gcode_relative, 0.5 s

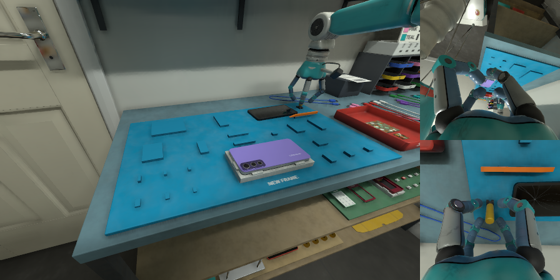R 509 -598 45, 1 -2 -100, 83 56 0, 39, tips 0 -26 123, 26 0 123, 0 26 123, -27 0 123. L 356 123 159, -7 -41 -91, 63 69 -36, 6, tips 0 0 123, 19 0 91, 0 -19 91, -19 0 91. Base. Head -27 35. Camera 155 -40 260, 73 -37 -57, -45 -89 0

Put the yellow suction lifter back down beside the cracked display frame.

T1 G91 G1 X-6.4 Y1.2 Z32.2 A1.1 B0.4 C0.0 S39.5
